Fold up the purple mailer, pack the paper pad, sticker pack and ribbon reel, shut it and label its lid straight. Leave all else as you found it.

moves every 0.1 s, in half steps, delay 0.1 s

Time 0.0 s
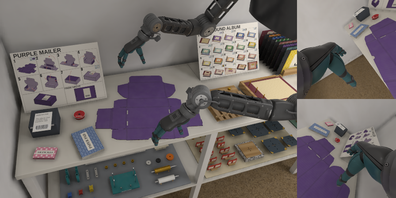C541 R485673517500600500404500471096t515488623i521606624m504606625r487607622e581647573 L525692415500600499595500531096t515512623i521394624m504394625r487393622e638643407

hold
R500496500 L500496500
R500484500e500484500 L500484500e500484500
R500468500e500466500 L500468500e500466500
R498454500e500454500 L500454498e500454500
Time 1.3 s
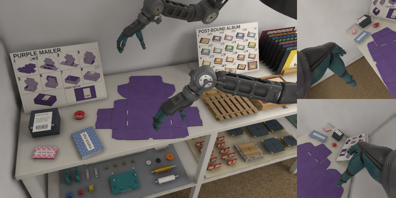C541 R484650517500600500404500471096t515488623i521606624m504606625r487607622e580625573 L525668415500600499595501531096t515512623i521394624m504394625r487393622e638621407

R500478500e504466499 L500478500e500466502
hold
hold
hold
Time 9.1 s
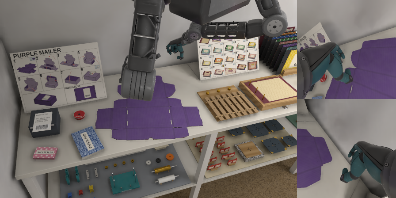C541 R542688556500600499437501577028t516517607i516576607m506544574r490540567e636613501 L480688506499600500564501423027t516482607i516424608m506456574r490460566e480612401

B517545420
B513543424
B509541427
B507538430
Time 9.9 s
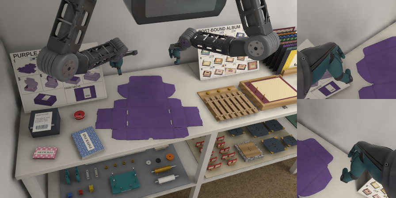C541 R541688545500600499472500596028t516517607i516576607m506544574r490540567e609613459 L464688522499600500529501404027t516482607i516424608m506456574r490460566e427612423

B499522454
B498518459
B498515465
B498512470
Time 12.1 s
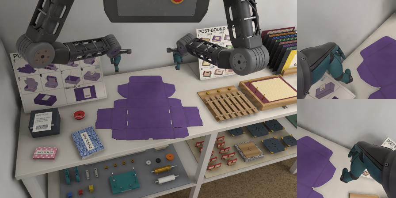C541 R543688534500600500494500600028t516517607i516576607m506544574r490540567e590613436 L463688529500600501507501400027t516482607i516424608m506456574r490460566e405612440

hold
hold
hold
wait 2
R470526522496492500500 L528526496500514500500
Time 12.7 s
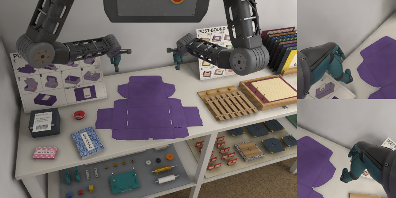C541 R543688534500600500494500600028t516517607i516576607m506544574r490540567e590613436 L463688529500600501507501400027t516482607i516424608m506456574r490460566e405612440

R443552544492484497500 L557550494500530500500
R430562557492480497500 L569562495500536500500
R428562551492480497500 L569562493500536500500
R430562551490480499500e483542607 L571562491500536498500
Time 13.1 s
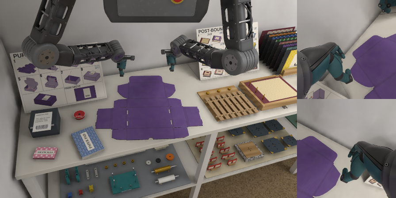C541 R534697542501600495485505599028t516517607i516576607m506544574r490540567e586621447 L473697528499600500490500400027t516482607i516424608m506456574r490460566e408616445

R428562553490480499500e494534622 L569560493500536498500
R434562554492482497500e489526626 L569562493500536498500
R435560548492482499500e482516619 L565558492500534500500
R460536531494488500500e489506579 L538536497500522500500
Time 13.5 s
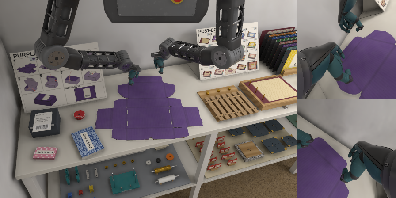C541 R519710552504599489472512595028t516517607i516576607m506544574r490540567e582629471 L488710526500600501464500407027t516482607i516424608m506456574r490460566e414622453

R489512513 L514512499
hold
hold
hold
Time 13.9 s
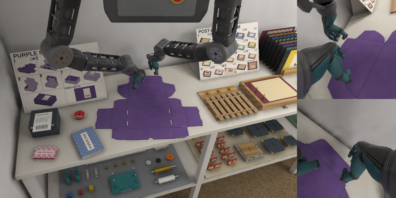C541 R514715556505599487467514593028t516517607i516576607m506544574r490540567e580629482 L493715526500600500455500411027t516482607i516424608m506456574r490460566e417624457

hold
R498514500 L502510498t499507507i499490511
R498530504 L502518498t499511515i499488517
R498536504 L502522496t497513516
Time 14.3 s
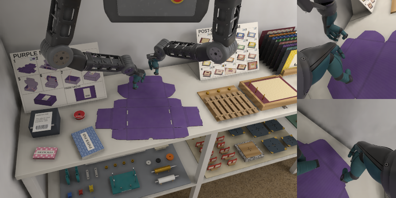C541 R514717557505599487467514593028t516517607i516576607m506544574r490540567e579630482 L493716526500600500455500410034t516486611i515418615m506456574r490460566e418624457

R500536504 L502524496498500500500t499508510
R500536502 L502524496t502504504i500498502
R500532502 L502522500
R500520502 L498520502
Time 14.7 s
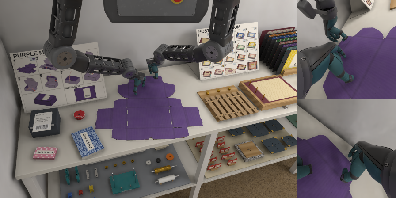C541 R514725557505599487467514593028t516517607i516576607m506544574r490540567e576630485 L494721525500600500455500411048t516496624i515411625m506456574r490460566e420625457

L496522498t499501500
R502502498 L496524498t500501500i501495500
L494528496t499499500i501493500
Lt498498500i501492499
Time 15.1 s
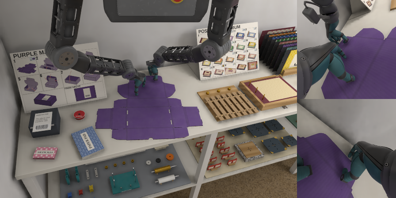C541 R513726558505599487467514593027t516517607i516576607m506544574r490540567e575630485 L494721526502600501455502411048t516499624i514415626m506456574r490460566e421625457

Ri499501502 Lt498497500i501490499
Lt498496500i502489499
Li502488500
Lt498496501i502487500
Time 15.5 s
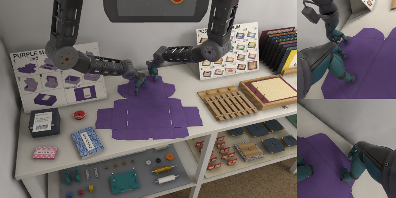C541 R513726558504599487467513593027t516517607i516575607m506544574r490540567e575630485 L494721526501600501456501410049t516499624i514414625m506456574r490460566e421625457

R502506498i499502501 Lt497496501i502487500
R502510498 Lt497496501i502486499
Ri499503502 Li502485499
Ri499504502 Lt497496500
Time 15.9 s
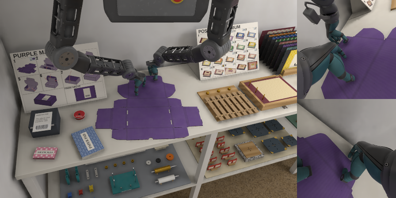C541 R513726558504599488467513593026t516517607i517574606m506544574r490540567e575630485 L494721526502600501456501410050t516498624i515411626m506456574r490460566e421625457

Ri499505503 Li502493499
Ri499506503 Lt500491501i500505501
R502508494 Lt501485501i500517502m500500497r500500498
R503506488i499506503 Lt501477500i500526502r500500497
R501502482i499507503 L488524493502500502500t501472499i500529501m500500497
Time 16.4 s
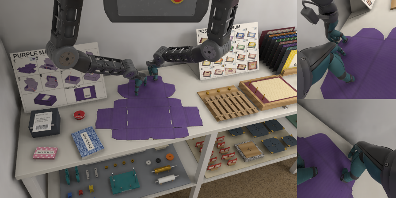C541 R513726558504599488467513593027t516517607i517574607m506544574r490540567e575630485 L495721526501600499456500410056t515500624i516401625m506456573r490460565e421625458

R501504478i499506503 Lt502470499i501531501m500500497r500500497
R501504478 Lm500500497r500500497
R501502482 Lt501483499i501517500m500500497
R501498484i500499501 Lt500492499i501510499m500500497r500499497
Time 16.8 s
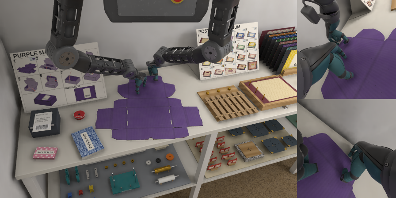C541 R513725556504599488467513594030t516517607i515581609m506544574r490540567e576630482 L495721527502600501455501411035t516486625i515415627m506456569r490460561e421625458

R501492488i500497501 Lt500496500i501506500m500500497
R501486490498500500500i500495500 Lt500499500i501505500m500500497r500499497
R501482490i501493499 Lt500502500i500502500m500500497
R501482492i501492498 Lt500504501i500499500m500499498r500499498
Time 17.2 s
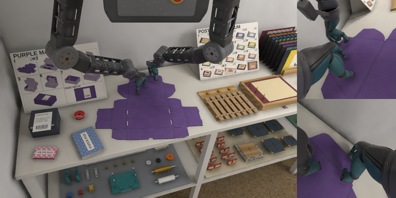C541 R513724554504599487467513593031t516517607i515583610m506544574r490540567e577630481 L495721527502600501455501411035t516486624i515415626m506456565r490459558e421625458

R500496502i502490497 Lt499506501i500498500m500499500r500499500
R499512518i500497498 Lt500507501i500496500m500500502r500500502
R499524522i500500499 Lt500509500i500496500m500501504r500501503
R499526512i500502500 Li500495500m500501504r500501504
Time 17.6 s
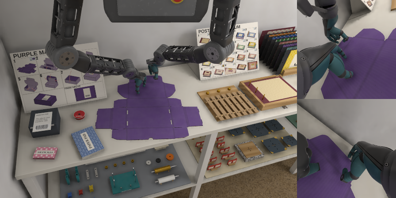C541 R513723556505599487467514593027t516517607i516574608m506544574r490540567e577630482 L495721527502600500455501411035t516485625i515415626m506455564r490458557e421625458

R498518496 Lt500510500m500500504r500501503
R499508486 Lm500500503r500501503
R501504480 Li500494499m500500503r500500503
R503504480 Lt499510500r500500502
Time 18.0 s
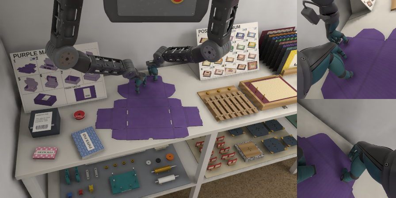C541 R513726557504599487467513593028t516517607i516576607m506544574r490540567e575630484 L495721527502600501455501411035t516486624i515415626m506456569r490459562e421625458

R503504482 Lm500500502r500500502
Ri500497500 L489528487
R503502486
R501498488i501494500 Lm500500501
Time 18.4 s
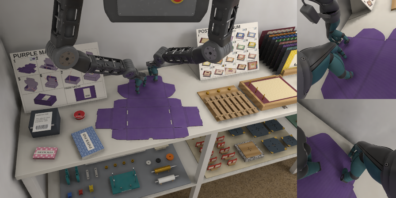C541 R513726555504599488467513593030t516517607i516580608m506544574r490540567e575630482 L495721527502600500455501411036t516486624i515415625m506456572r490460564e421625458

R499492488i501493499
R497486486i501492499
R497480482i501491498e515500489
R498478478i502490497e517498487
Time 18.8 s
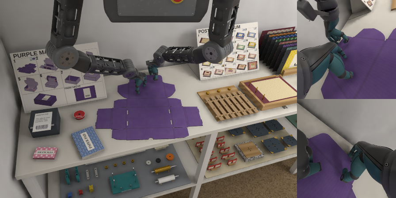C541 R513724555504599487467513594030t516517607i515581609m506544574r490540567e576630481 L495721527502600500455501411036t516486624i515415625m506456573r490460565e421625458

R498486478i502488497e513498489
Ri502487496 Lr500500501
hold
Ri502486495
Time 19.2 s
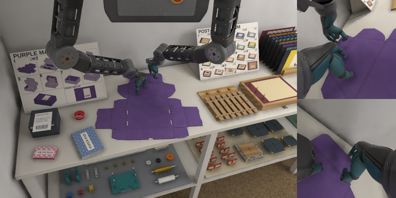C541 R513720554504599488467513594030t516517607i515581609m506544574r490540567e579630480 L495721527502600500455501411036t516487624i515415625m506456573r490460565e421625458

R499504484i502486495
Ri502485495
Ri502486495
R499510492i502486496
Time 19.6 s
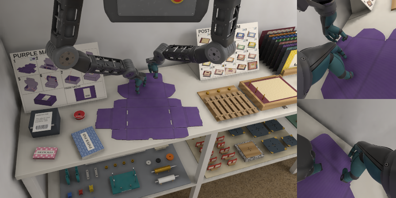C541 R513720554504599488467513594029t516517607i516578607m506544574r490540567e579630480 L495721527502600500455501411036t516487624i516415625m506456573r490460565e421625458

R502518506i502487496
R501526514
R503534512
R502530500i501496499
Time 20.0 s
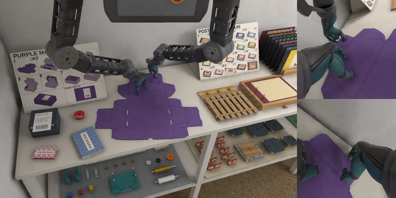C541 R513723557504599487467514593024t516517607i517569605m506544574r490540567e576630484 L495721527502600500455501411036t516487624i516415625m506456573r490460565e421625458

R503518486i500499501
R504508476i500501502
R504506474i499501502
R504506476i500500501
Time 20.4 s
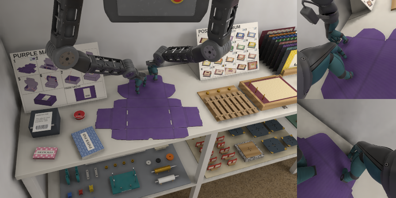C541 R513726557504599487467513593025t516517607i517572606m506544574r490540567e575630484 L495721527502600500455501411036t516487624i516415625m506456573r490460565e421625458

R503506478
R503502482
R501500484
R501496484
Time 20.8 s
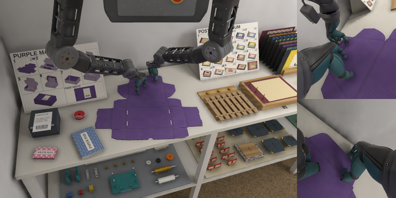C541 R513726556504599488467513594028t516517607i516578608m506544574r490540567e576630482 L495721527502600500455501411036t516487624i516415625m506456573r490460565e421625458

R499490484
R497486482i501493498
R498480478i501492498
R498482476i501492497
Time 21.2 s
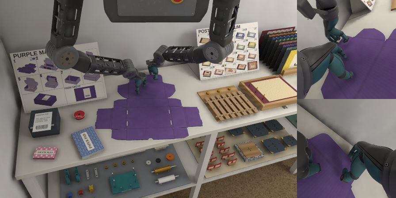C541 R513723555504599488467513594029t516517607i516579609m506544574r490540567e577630481 L495721527502600500455501411036t516487624i516415625m506456573r490460565e421625458

Ri501491497
Ri502490497
hold
Ri502489497
R498496478i502489496
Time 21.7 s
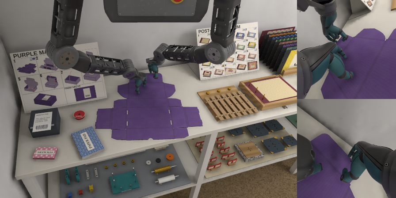C541 R513720554504599488467513594029t516517607i516579608m506544574r490540567e578630479 L495721527502600500455501411036t516487624i516415625m506456573r490460565e421625458

R498482470i502488496
R505474460
R513474451i502488497
R524480445
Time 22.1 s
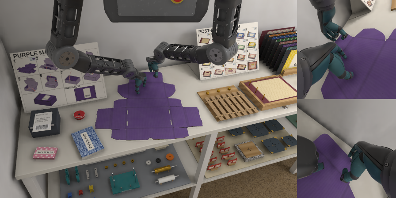C541 R513716552504599488467513594028t516517607i516577607m506544574r490540567e581629476 L495721527502600500455501411036t516487624i516415625m506456573r490460565e421625458

R532490440
R536500440
R532506444i500497501
R527514452i500499501e528488472
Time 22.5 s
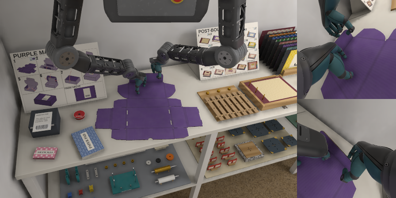C541 R518712542504599487467513593024t516517607i517570605m506544574r490540567e587627468 L495721527502600500455501411036t516487624i516415625m506456573r490460565e421625458

R523524453i499500501e520490477
R514516475i499501501e511496491
R507494509i499501501
R504482536i499501502
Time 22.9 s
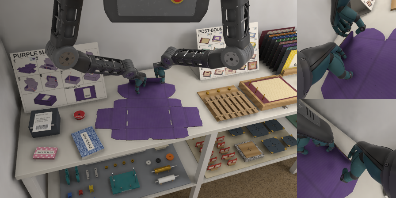C541 R522714536504599488467513593026t516517607i517572606m506544574r490540567e591625464 L495721526502600500455501411036t515486624i515414625m506456573r490460565e421625458

R498476556
R496478560i500501500
R496478560
R497482548i500501500
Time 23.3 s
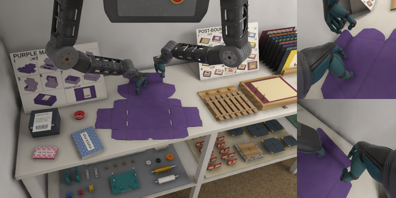C541 R522710546505599487467514593027t516517607i516574608m506544574r490540567e591627471 L495721526502600500455501411036t515486624i515414625m506456573r490460565e421625458

Ri500502500
hold
hold
R500500500
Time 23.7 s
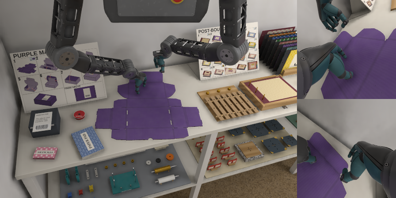C541 R522708552505599487467514593028t516517607i516576608m506544574r490540567e590627475 L495721526502600500455501411036t515486624i516414625m506456573r490460565e421625458

R503496482502492500500t499494508i498510512 L487506483t500501498i500501501r500500499
R512488449504478502500t500489515i499512517 L484468469t501490495i501512500m500500498r500500497e471484478
R515482421504468504500t499487516 L487442449500496502500t502476493i501528498m500500497e463474455
R516478419506464506500t501492510 L493442429502490500500t502477493i502526496m500500497r500500497e475468428
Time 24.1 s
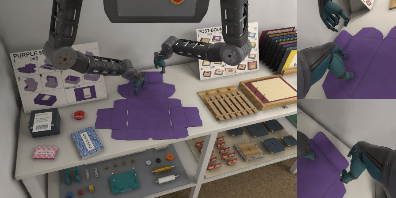C541 R523707547505599489460512591038t516512615i515586620m506544574r490540567e594626473 L493719523500600500455500410035t516486622i516416626m506456573r490459564e418624456

R518478419506464506500i500502502 L492462409504486498500t501486496i501516497m500500497r500500497
R518480417506464504500t500500501 L491476399504486498500t498521499i498480494m500500504r500500504
R516480419506464504500t499499500 L491482397504486498500t499518491i499482485
R512484437504470504500 L492488415504486500500t499514490i499486486e511460427
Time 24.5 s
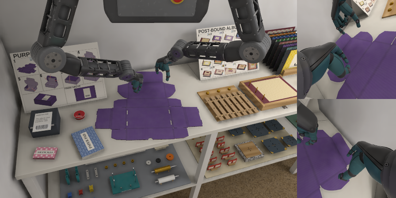C541 R526702531504600494438507578048t516504625i515591625m506544574r490540567e610618468 L491709506501600502463502407007t517468617i517437622m506456570r490460562e415617438

R506492466 L497494456502492500500t500501492i500499491e504478464
L499500492t498500497i500500497
Lt499500499
L500502498t500501499
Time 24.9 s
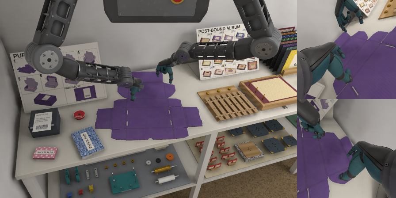C541 R527699522502600497428504569049t515503624i515591626m506544574r490540567e616614467 L490708495501600504469504405027t515482607i516424608m506456574r490459566e416611429

hold
R500500500 L500500498
R502496468502484502500 L495494456502494500500
R503492428504462504500 L489486397504484498500e507448432
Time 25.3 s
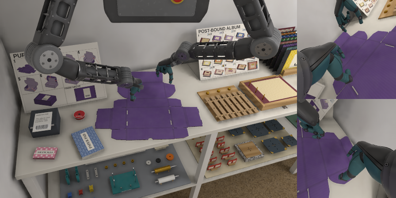C541 R527699522502600497427504568049t515503624i515591626m506544574r490540567e616614467 L490708495501600504469504405027t516482606i516424607m506456574r490459566e416611429

R500498406504454504500 L495488365504482498500e509442430
R490508417504458504500 L502498382504484500500e513458453
R479518430502462502500 L515512401504486500500e522482473
R475528432500462502500 L529522404504486500500
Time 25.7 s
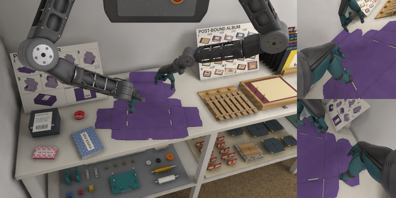C541 R525700503500600500408500540049t515503624i515591626m506544574r490540567e623609470 L490707467501600507482507402028t516483606i516423607m506456574r490459566e419601415

R469534432500462502500 L536528406504488500500
R466536434500462500500 L540532409504488500500
R464536433500464500500 L533546422504490500500
R466538436500464500500 L524560441502492500500
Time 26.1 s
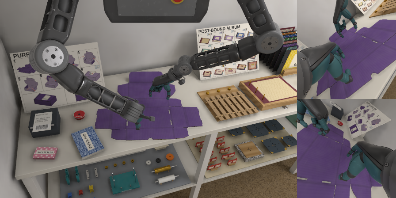C541 R518708489500600501401500513049t515503624i515591626m506544574r490540567e619613476 L497714449501599511490511401028t516483606i516423607m506456574r490459566e430604415

R470550444498468500500 L514558467
R475566456498474500500 L505542486
R484562473500484500500 L498530498
R495544490 L498528500
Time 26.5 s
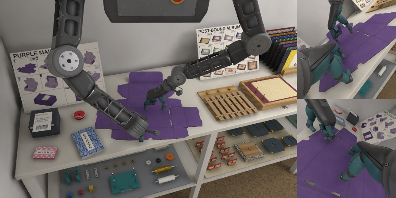C541 R513720479500600501400500494049t515503624i515591626m506544574r490540567e610619481 L499723444501599511492511401028t516483606i516423607m506456574r490459566e437610419

R500526498 L500520500
R502516502
R504518502 Lt502501500
R504522502t500502500
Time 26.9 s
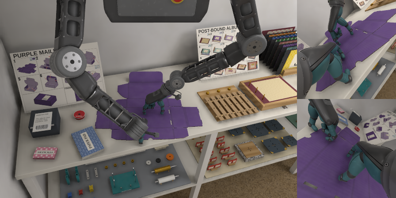C541 R512722479499600500400499494051t515501624i515589626m506544574r490540567e608620481 L499725444501599511492511401027t515482606i516423607m506456574r490459566e438611420

R506524502t500503500
Rt500504501i500504500 Lt503502501
Rt500506501i500505499
Rt500506501
Rt500507501i500506499 Lt503502501
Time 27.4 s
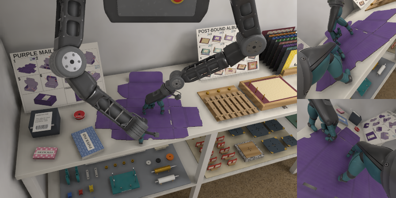C541 R512722479499600500400499494051t515500624i515588625m506544574r490540567e608620482 L499725444501599510492510401027t515482606i516423607m506456574r490459566e438611420

L498500500
Rt500508501i500506500 L498494498t504502501
Rt500508501i500506500 L500494494
Rt500508501i500506500 L499498490t500500499
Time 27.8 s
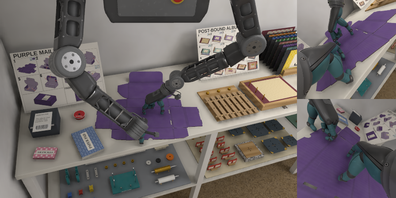C541 R512722479500600500400500494051t515501624i515589625m506544574r490540567e608620482 L500724443501599511492511401029t518484607i516423607m506456574r490459566e438610420

Rt500508501i500506500 L499508490t498499499
Ri500506500 L496516496
Rt499509500 L498512500
Ri500506500
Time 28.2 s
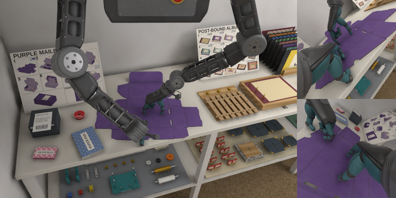C541 R512722479500600500400500494050t515502624i515590625m506544574r490540567e608620482 L500726442501599511492511401027t516482606i516423607m506456574r490459566e439611421

hold
L494508504
Rt500509501 Lt500502501
L493506510
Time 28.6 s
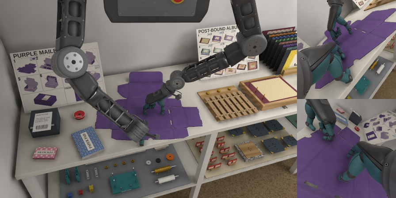C541 R512722479499600500400499494050t515502624i515590626m506544574r490540567e608620482 L500726442501599510492510401026t516481606i516423607m506456574r490459566e439611421

Ri501506499 L495504516
L495504520
L495504520
L493500514t501500500
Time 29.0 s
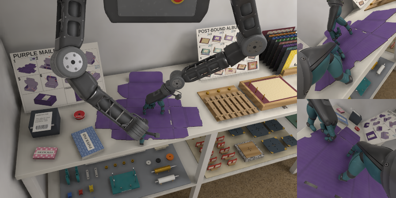C541 R512722479500600500400500494050t515502624i515591625m506544574r490540567e608620482 L500726444501600510492510401029t516484607i516423607m506456574r490459566e438611420

L493496512
L495492510t500498499
Rt499510501 L497490508t499497499
Ri500506499 L498496502t499496498
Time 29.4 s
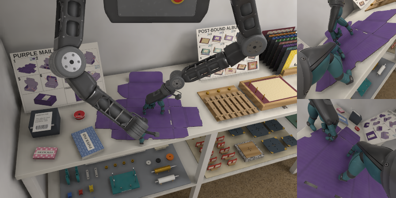C541 R512722479500600500400500494050t515502624i515591625m506544574r490540567e608620482 L500725444501599510492510401030t517485608i516423607m506456574r490459566e438611420

L498504496t498496498
L498510494t498496498
L496510496
L496506502
